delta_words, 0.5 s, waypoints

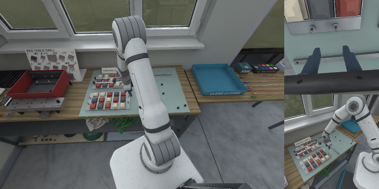R -89 702 568, 15 99 0, -4 1 100, 43. Base. Head -27 52. Camera 793, 0 79 62, 100 0 0

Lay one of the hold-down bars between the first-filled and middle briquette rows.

R right 85 up 24 away 97 tipright 10 close 11 B500500500
